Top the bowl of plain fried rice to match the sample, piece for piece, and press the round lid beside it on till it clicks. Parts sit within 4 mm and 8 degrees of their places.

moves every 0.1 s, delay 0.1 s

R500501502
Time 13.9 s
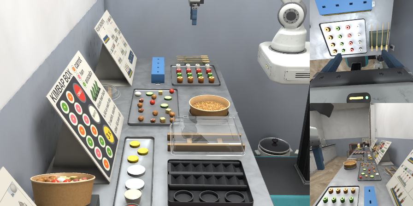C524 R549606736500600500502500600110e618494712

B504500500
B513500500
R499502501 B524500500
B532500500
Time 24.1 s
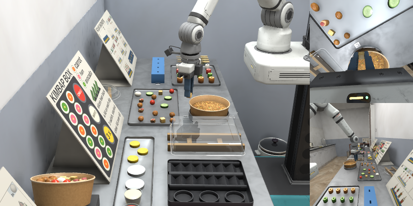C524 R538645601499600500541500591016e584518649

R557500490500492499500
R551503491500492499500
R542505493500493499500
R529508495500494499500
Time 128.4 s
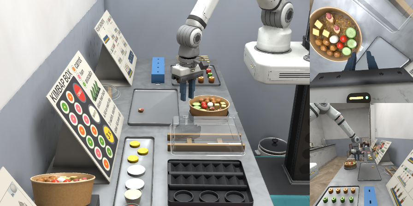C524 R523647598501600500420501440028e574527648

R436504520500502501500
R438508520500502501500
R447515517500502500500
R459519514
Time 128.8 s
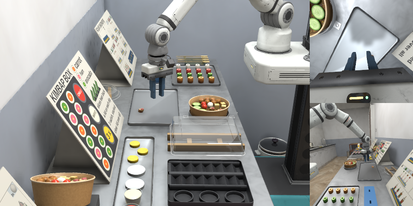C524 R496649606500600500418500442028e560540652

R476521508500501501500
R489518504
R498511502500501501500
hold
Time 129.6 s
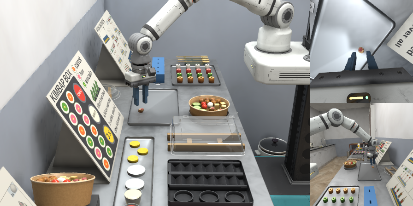C524 R487657609500600500417500444028e555548652

R501512501
R501513501
R501512501
R501510501
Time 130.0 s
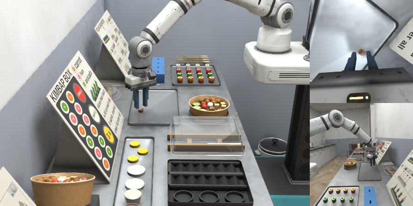C524 R487661609500600500417500444028e554551651

R501506501500500500487
R500502501
hold
hold
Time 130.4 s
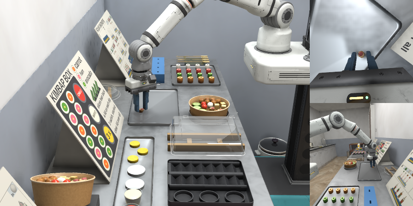C524 R487663609500600501417500444019e554552651

R501499502
R501490502
R502479501499501500500
R508469498499504500500
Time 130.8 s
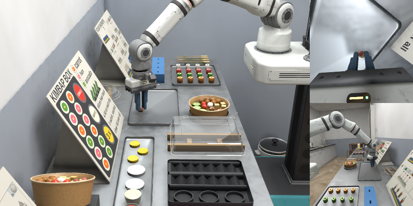C524 R487660609500600500417500444017e555548652

R517466495500508500500
R533470489500512500500
R548478484500515500500
R556487480500516499500
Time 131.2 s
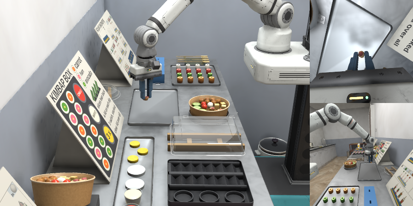C524 R497647605499600500410499456017e565534651

R558494479500516499500
R558499479500516499500
R559500479499516499500
R559501479499516499500
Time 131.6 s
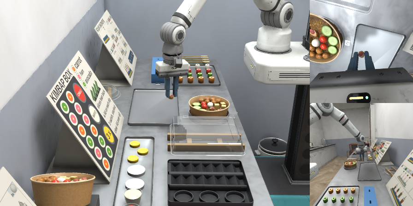C524 R521645596500600500402500478017e578525646

R557501480500516500500
R551503483500516500500
R542504486499515499500
R528508491499512499500
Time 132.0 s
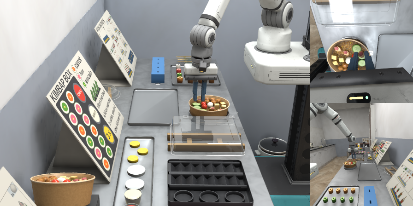C524 R544645587499600500400499502017e588520642

R515509495500509499500
R507507499
R502503500
hold
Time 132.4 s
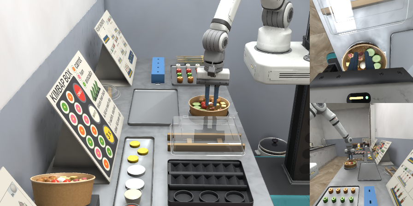C524 R550648585500600500401500512017e590521640

hold
R500508502500499500500
R500515502500498500500
R500516502
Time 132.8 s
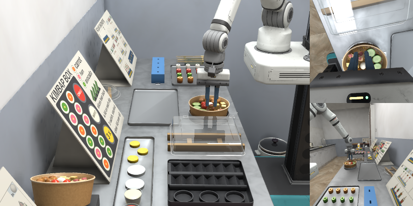C524 R550650585500600500401500511017e589523638

R500512501
R501508501
R502504501
R501502501
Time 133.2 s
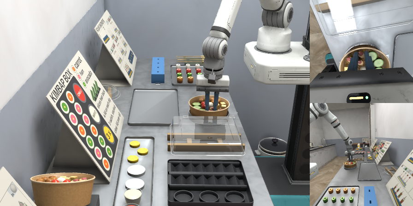C524 R550654585500600501401500511017e588525637

R500501501499500500505
R500501501
hold
hold
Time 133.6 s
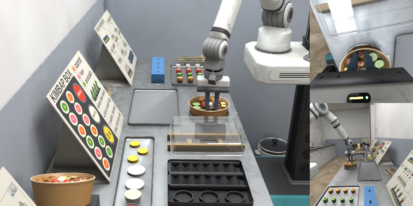C524 R550655585500600500401500511022e588524637

R500499501
R500489501
R500477503
R500468509
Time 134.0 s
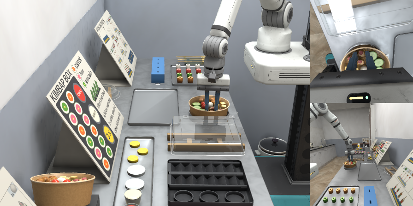C524 R550650585500600500401500511022e589522639

R500466517500500500514
R500470529
R501475539
R501483537
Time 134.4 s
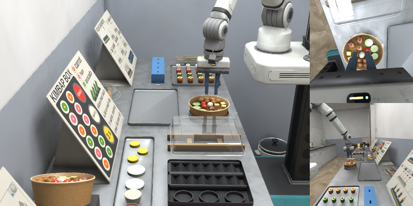C524 R551637595500600499401500511022e593511650

R501491529
R500497516
R500500506
hold
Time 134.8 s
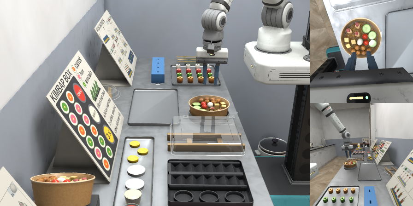C524 R551634603500600500401500511036e595507655

hold
hold
hold
R500501502
R498502504501498501500
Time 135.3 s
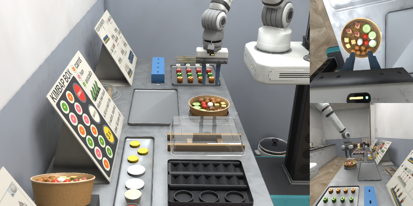C524 R551634603500600500401500511036e595507655

R495503507502496501500
R492505511504493502500
R488507515506490503500
R485508520508487503500
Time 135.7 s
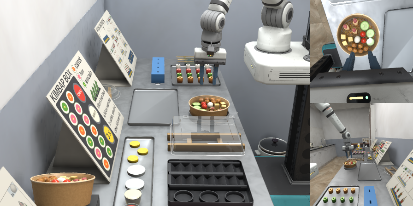C524 R548636607497600505400497501036e593509654

R481509523509484504500
R478510527511481504500
R475511529513478505500
R471510531514476505500
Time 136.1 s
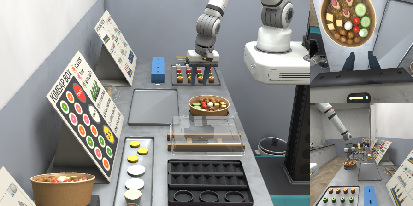C524 R539640617488597519404494473036e589511653

R467509533516474504500
R464509534518473504500
R462508534519471504500
R460506533521469503500
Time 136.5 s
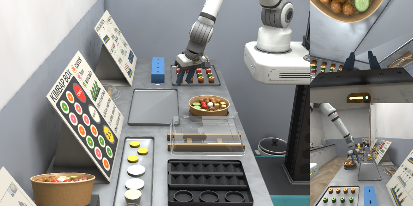C524 R524643631473590534423501437036e583516652

R459504531522468503500
R457504528523467503500
R457503525524467502500
R457502521524467501500
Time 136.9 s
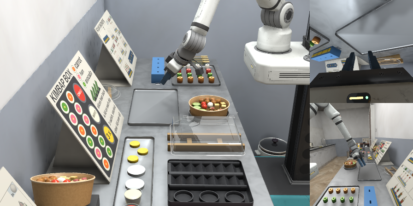C524 R506645643452576544460525412036e575522652

R459502517525467501500
R461502512525467501500
R463503508525468501500
R466504504524469501500
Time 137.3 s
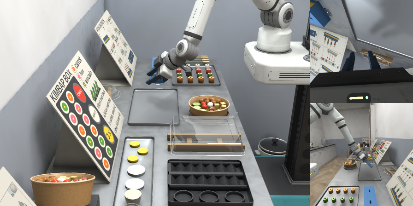C524 R489645648432561541502557418036e568528653

R469505501523471501500
R473506498523472501500
R477507496521473501500
R481508494519475502500
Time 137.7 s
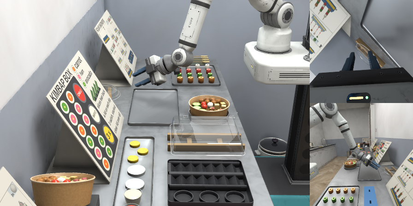C524 R478648647417549527530580448036e562535655

R485508493518477502500
R488509492516479501500
R491508492514481501500
R494508494512484501500
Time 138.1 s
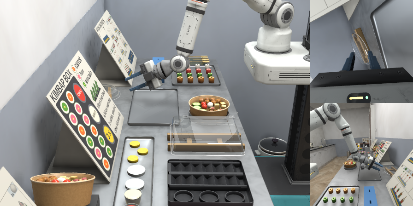C524 R472651643410543512540589480036e557540657

R496507494510486501500
R497506495508489501500
R498505497506492501500
R499503499503495501500
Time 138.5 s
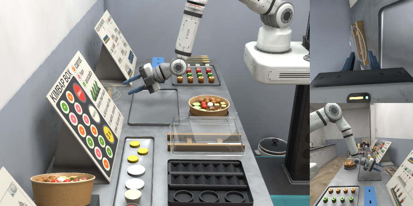C524 R471654640409541502541591498036e555543658

R499502500
R500501501
R500501501500500500500
hold
hold
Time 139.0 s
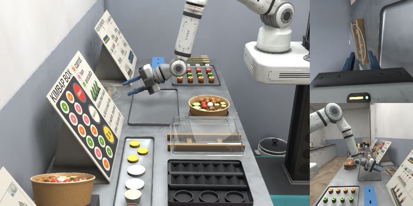C524 R470654640409541501541591500036e555543658

R491504503
R482507504
R480508503
R486506502
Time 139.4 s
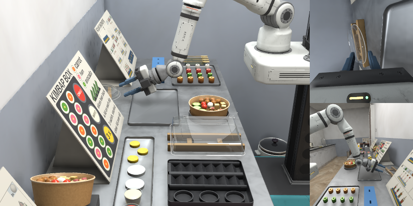C524 R465656640409541501541591500036e552546659

R492503502
R496502502
R498499501500500502500
R499496501500500504500
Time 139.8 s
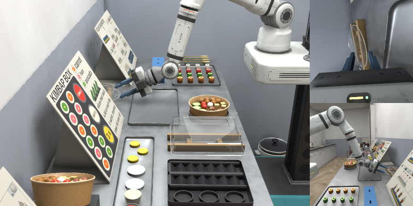C524 R462656641408540501540592500036e551548659

R500494501500500506500
R501492501500500508500
R501491501500500509500
R501492502500500508500
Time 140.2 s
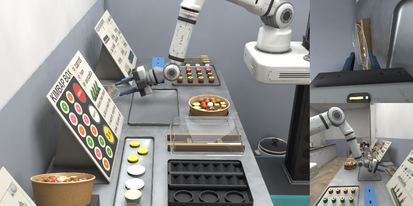C524 R462653640405530501530595500036e551549658

R500496502500500505500
hold
hold
hold
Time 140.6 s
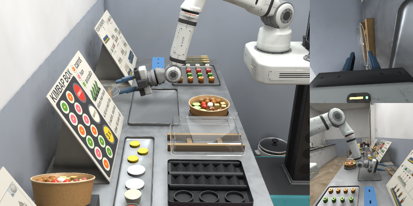C524 R462652641403526501526597500036e551550658

R500500502500500500464
hold
hold
R501501501
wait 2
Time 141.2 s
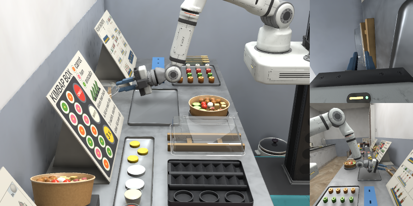C524 R462652641403526501526597500010e551550658

hold
hold
R500498501
R500495501
R500489501
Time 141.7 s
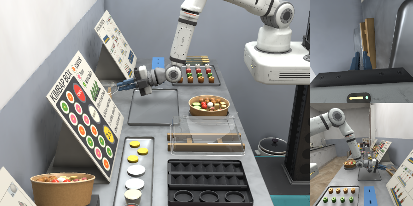C524 R462651641403526501526597500009e551549658

R500482502
R500483502
R500492502
hold
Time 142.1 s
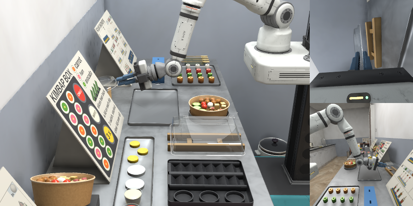C524 R462645641403526501526597500009e553544659

hold
R500500501
R500499501
R501492501
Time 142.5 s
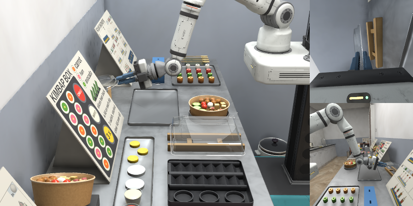C524 R462645641403526501526597500009e553544659

R503483500
R510472498500500501500
R518467494
R532473489500500502500
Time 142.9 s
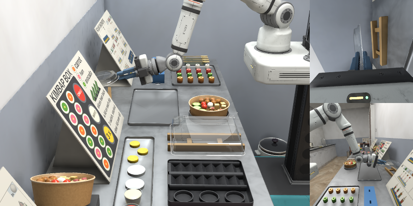C524 R465636640403525501525597500009e559535660

R544484484500500504500
R550495481500500505500
R551501480500500504500
R552503481500500504500
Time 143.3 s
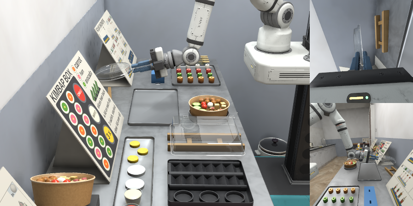C524 R483630632402521500521598500009e568529651

R553504481500500504500
R553504480499500504500
R553504480499501504500
R553504480500501505500
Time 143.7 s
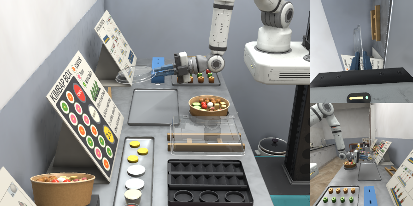C524 R505631623401516500516599500009e579530638

R553504480500500505500
R552504481500500504500
R552503481500500503500
R552503480
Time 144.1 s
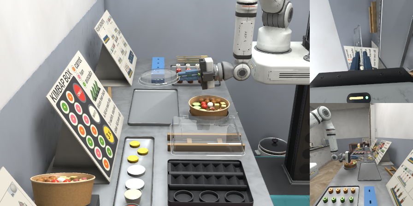C524 R528632614400510500510600500009e594533625

R552502480
R552502481
R552502481
R551505480
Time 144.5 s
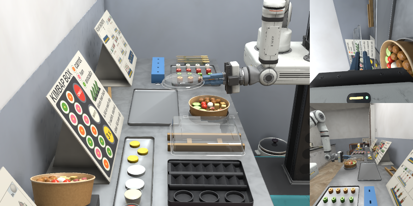C524 R550632605400508500508600500009e614534617

R547510482
R535522487
R521531493
R509528497
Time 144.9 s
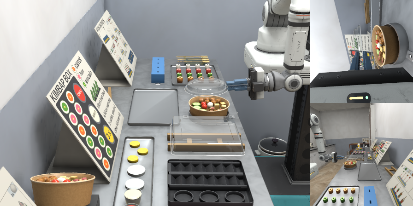C524 R567638598400508500508600500009e628542610

R503519499
R500510501
hold
hold
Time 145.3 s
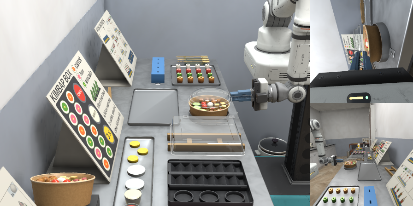C524 R569645598400508500508600500009e629547608

hold
R499504502
R498508502
R498509502
